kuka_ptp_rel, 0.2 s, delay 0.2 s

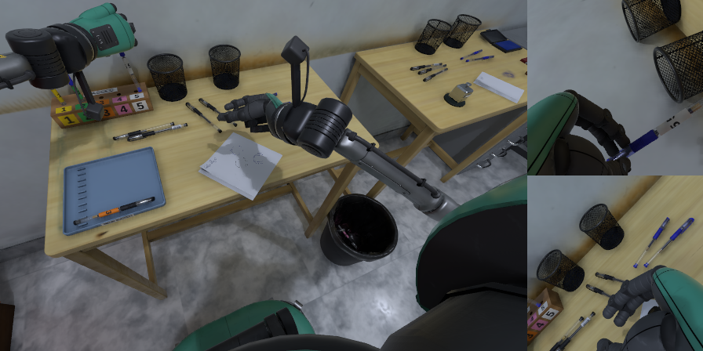R joints 11 47 -17 137 18 -61 125, 506 -139 898, 52 75 -41, 68 -65 -33, 20, tips 15 29 125, 24 64 126, 6 64 125, -10 41 66, -21 39 60. L joints 96 27 -99 73 -2 -14 16, 773 30 946, 95 10 -29, -12 99 -6, 6, tips 15 -36 124, 24 -56 125, 7 -56 126, -10 -43 56, -22 -42 51. Torso joints 193. Base. Head -24 46. Camera 151 -33 1227, 49 -28 -83, -40 -91 8

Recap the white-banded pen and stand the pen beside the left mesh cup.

R: GRIP(20.3)
L: PTP_REL {A1 -0.10, A2 -1.51, A3 -0.36, A4 -2.99, A5 -0.04, A6 1.77, A7 -0.22}
L: GRIP(0.0)
